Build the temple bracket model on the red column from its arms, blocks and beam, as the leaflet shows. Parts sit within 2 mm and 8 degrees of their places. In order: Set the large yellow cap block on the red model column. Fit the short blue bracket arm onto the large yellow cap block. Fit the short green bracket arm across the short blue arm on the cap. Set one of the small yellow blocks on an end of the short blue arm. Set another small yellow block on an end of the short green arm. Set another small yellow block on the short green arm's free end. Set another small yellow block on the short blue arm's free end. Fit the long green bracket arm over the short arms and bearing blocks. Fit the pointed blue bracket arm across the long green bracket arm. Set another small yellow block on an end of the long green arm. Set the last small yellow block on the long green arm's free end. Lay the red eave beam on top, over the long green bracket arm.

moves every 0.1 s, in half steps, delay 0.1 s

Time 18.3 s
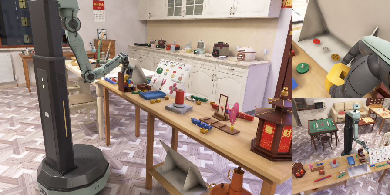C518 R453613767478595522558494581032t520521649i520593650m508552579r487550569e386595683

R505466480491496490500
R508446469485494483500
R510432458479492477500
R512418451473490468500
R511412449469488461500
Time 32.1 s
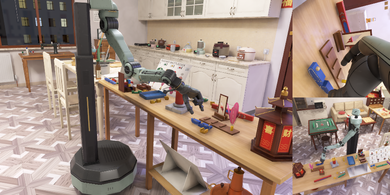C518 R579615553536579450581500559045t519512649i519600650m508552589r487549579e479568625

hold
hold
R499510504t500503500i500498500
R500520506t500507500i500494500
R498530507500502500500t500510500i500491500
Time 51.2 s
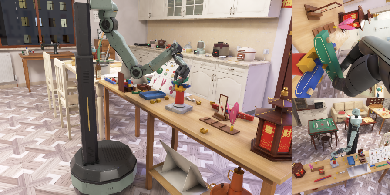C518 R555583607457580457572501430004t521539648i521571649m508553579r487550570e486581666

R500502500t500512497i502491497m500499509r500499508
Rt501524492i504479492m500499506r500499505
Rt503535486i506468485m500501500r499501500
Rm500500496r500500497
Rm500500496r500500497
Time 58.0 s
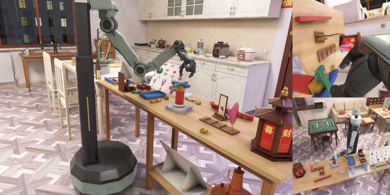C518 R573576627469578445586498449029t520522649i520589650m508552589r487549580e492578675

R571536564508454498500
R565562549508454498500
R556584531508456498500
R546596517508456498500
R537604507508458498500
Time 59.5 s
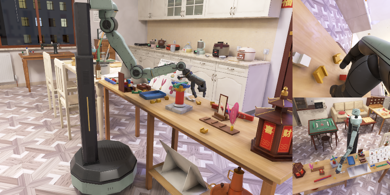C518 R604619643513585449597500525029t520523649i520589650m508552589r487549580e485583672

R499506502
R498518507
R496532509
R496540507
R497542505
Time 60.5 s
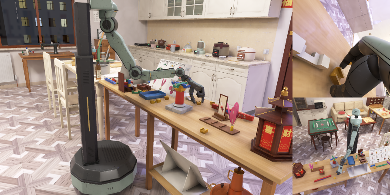C518 R603632645513585449597500525029t520523649i520589650m508552589r487549580e482584673

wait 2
Rt500502500i500499500
Rt500505500i500495500
Rt500505500
Rt500505500i500495500
Rt500504500i500495500
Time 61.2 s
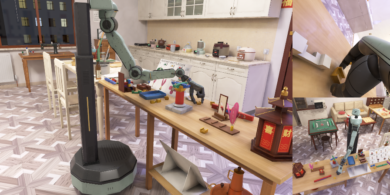C518 R603632645514585449597500525023t520527649i520585650m508552589r487549580e482584673

Rt500504500i501495500
Rt500504500i501495500
Rt500504500i501495500
Rt500502499i500497499
Rt500507498i500493498m500500498r500500498
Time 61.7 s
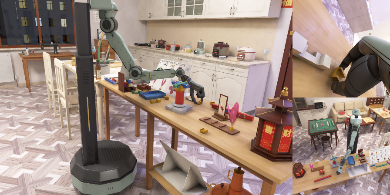C518 R603632645514585449597500525016t520531649i521580650m508552589r487549580e482584673

Rt501513497i501488497m500500496r500500496
Rt501514497
Ri502487497m500500496r500500496
Rt501514497m500500496r500500497
Rm500500496r500500497
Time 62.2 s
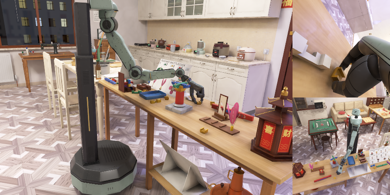C518 R603632645514585449597500525014t519532648i520579650m508552585r487549575e482584673

Rt502514497m500500496r500501497
hold
Rm500500497r500500497
hold
Rt503513497
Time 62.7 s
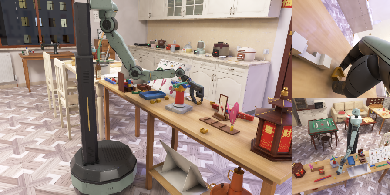C518 R603632645514585449597500525014t519533648i521579650m508552579r487549571e482584673

hold
hold
Rt501514497
hold
hold
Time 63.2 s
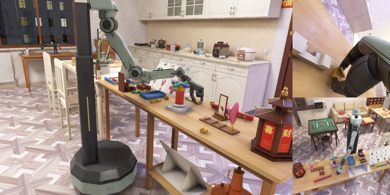C518 R603632645514585449597500525014t520532649i521579650m508552578r487549569e482584673

hold
hold
R500482500
R501460498502498499500
R503438487502496499500
R508420475500492500500
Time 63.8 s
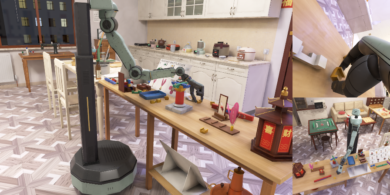C518 R604628645514585449597499526014t520533649i521579650m508552578r487549569e482584673

R513404463500484500500
R514394453500476500500
R508392446500470500500
R497394443500468500500
R470404440500468500500
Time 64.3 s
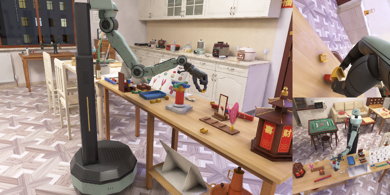C518 R606602635524585452590499543014t520533649i521579650m508552578r487549569e488579665

R440418439501466502500
R414438440501466502500
R400456442501468502500
R401468437501472502500
R412472432501476502500
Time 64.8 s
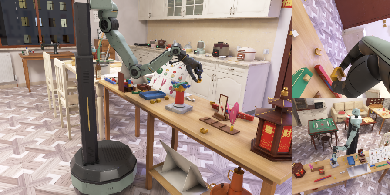C518 R589582620538584461573499569014t520533649i521579650m508552578r487549569e485578651

R431482434501482502500
R449492441501490502500
R469506461501496504500
R483516482
R494514493
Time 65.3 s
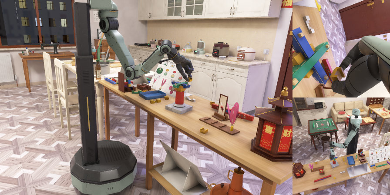C518 R572578605543584467562499579014t520533649i521579650m508552578r487549569e478578641

hold
hold
hold
hold
R499502502
R499506504500502500500
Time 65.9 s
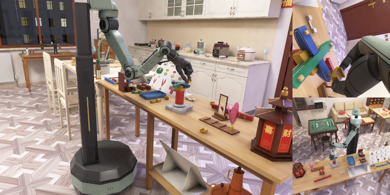C518 R571580604542585467562500579014t520533649i521579650m508552578r487549569e478578640

R499506502
R500506500
R500508500
R500510500
R500510500500498500500
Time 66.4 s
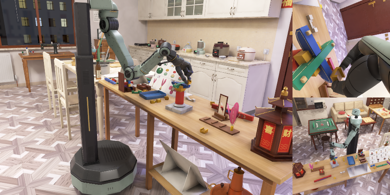C518 R571582604542585467563500578014t520533649i521579650m508552578r487549569e477579641

R500508500
hold
R500502500
hold
hold
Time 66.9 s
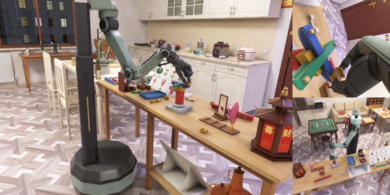C518 R571584604542585467562500579014t520533649i521579650m508552578r487549569e476580642

Rt501510498i501490498
Rt500503499i500497499
Rt500499500i500501500
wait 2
Rt500499500i500501500
Rt500497500i500503500
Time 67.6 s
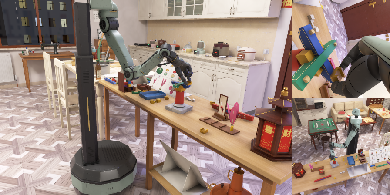C518 R571584604542585467562500579016t520531649i520580650m508552578r487549569e476580642

Rt500493500i499507500m500500504r500500503
Rt500493500i499508500m500500507r500499506
Rm500500507r500499507
Ri500502500m499500507r500500506
Rr500500504
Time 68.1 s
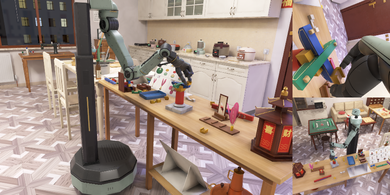C518 R571584604542585467562500579028t520524649i519589650m508552584r487548575e476580642

R501496502
R501482502m500501502r500500502
R505468505
R527462518502508501500
R554464533502518501500
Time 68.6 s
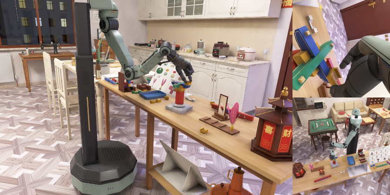C518 R572580605542585467562500579029t520523649i520590650m508552589r487548580e478578641

R577474548503532503500
R590486557503544505500
R590498557505550505500
R585510554505552503500
R579520549504552501500
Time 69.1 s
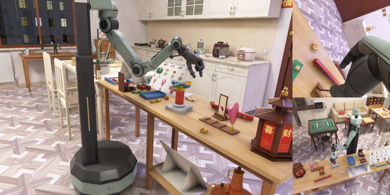C518 R592575616526588460584500554029t520523649i520590650m508553589r487548580e491573649

R576528546506550500500
R573534543506550500500
R571538543506550498500
R567540540504546499500
R561538535504540499500
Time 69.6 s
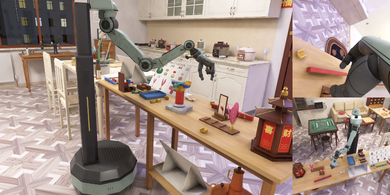C518 R612583628503591459600500509029t520523649i520590650m508553589r487548580e504565662

R556534531503534497500
R549532528503528497500
R544530526501522498500
R534524520501516498500
R523518515501510498500
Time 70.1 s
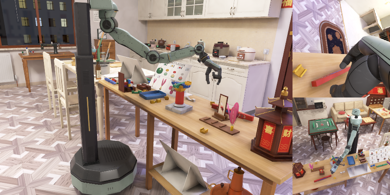C518 R626592637491592463597501478029t520523649i520590650m508553589r487548580e516551670

R510510508
R502502501499502498500
hold
R500500500
R500502500
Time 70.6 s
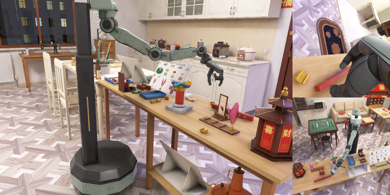C518 R629595638490593464596500472029t520523649i520590650m508553589r487548580e519546671

R500508500e500510500
R500522500e500524500
R500538500e500538500
R500548500e498544501
R500554500e498544501
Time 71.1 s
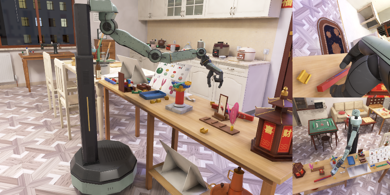C518 R629600638490593464596500472029t520523649i520590650m508553589r487548580e519551671

R500548500e498542501
R500540500e500542500
R500540500e500544500
R500542500e500544500
R500542500e500544500
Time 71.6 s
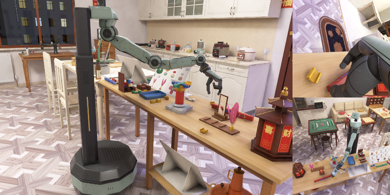C518 R629613638490593464596500473029t520523649i520590650m508553589r487548580e519563671

R500534500e500542500
R500518500e500530500
hold
hold
hold
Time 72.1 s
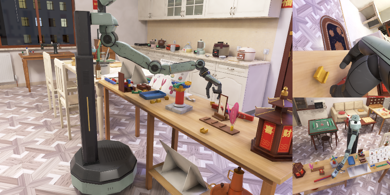C518 R629620638490593464596500473029t520523649i520590650m508553589r487548580e519572671

hold
R500512508500496500500
R502524514500494500500
R503538518500492500500
R502544516500494500500
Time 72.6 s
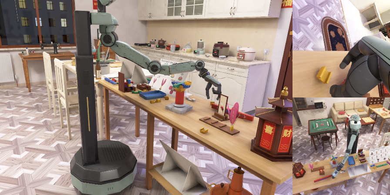C518 R629622640491593464597500475029t520523649i520590650m508553589r487548580e519573672

R501542510500496500500
R501534504
R500524500
R500512500
hold
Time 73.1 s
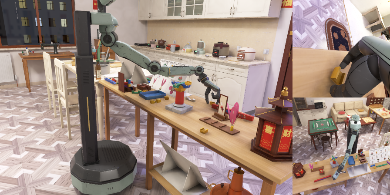C518 R630632642491593463598500478029t520523649i520590650m508553589r487548580e518573672

hold
hold
Rt500504500i500495500
Rt500505500i500494500
Rt500505500i500494500
Rt500504500i501493500
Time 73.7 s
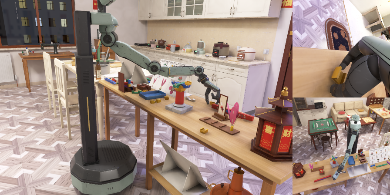C518 R630633642492593463598500478024t520526649i520586650m508553589r487548580e518573672

Rt500504500i501493500
Rt500504500i501493500
Rt499505500i500494500
Rt500503499i500495499r500500499
Rt501509498i501491497m500500497r500500497
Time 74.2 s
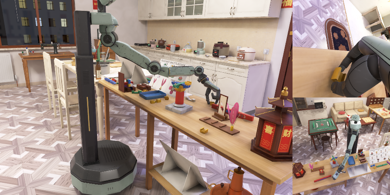C518 R630633642492593463598500478016t519530649i521578651m508553590r487548580e518573672

Rt502514496i502486495m500500496r500500496
Rr500500496
Rt501516496i502486496m500500496r500500496
Rm500500496r500500497
Rt501515497m500500496r500500497
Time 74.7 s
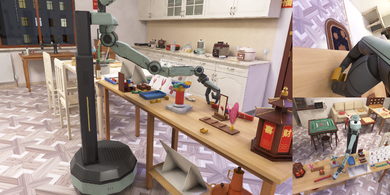C518 R630633642492593463598500478015t520531648i521577650m508553585r487548575e518573672

Rm500500496r500501497
Rt503515497
hold
hold
hold
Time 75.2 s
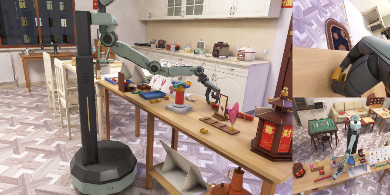C518 R630633642492593463598500478015t520531649i521577650m508553580r487549571e518573672

Rt501515496
Rt500515496
hold
hold
hold
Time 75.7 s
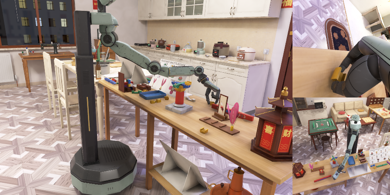C518 R630633642492593463598500478014t520531649i521577650m508553580r487549571e518573672

hold
R500484500
R500468500
R498464501
R498470501
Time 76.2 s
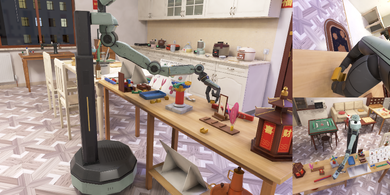C518 R630628642492593463598500478014t519531648i521577650m508553580r487549571e518574672

R500484500
hold
hold
hold
R500498500
R500494500
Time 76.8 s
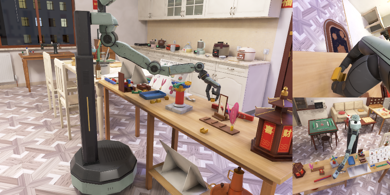C518 R630625642492593463598500478014t519531648i521577650m508553580r487549571e518574672

R500488500e500488500
R500480500e500478500
R498470501e500468500
R498464501e498462501
R500456500e500458500
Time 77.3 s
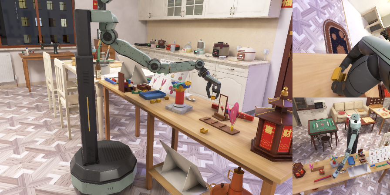C518 R630620642492593463598500478014t519531648i521577650m508553580r487549571e518569672

R500450500e500458500
R500448500e500458500
R500454500e500458500
R500460500e500458500
R500460500e500460500
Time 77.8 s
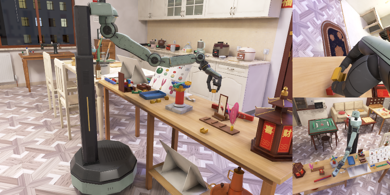C518 R630607642492593463598500478014t519531648i521577650m508553580r487549571e518558672

R500462500e500460500
R500460500e500460500
R500460500e500460500
R500458500e500460500
R500460500e500460500
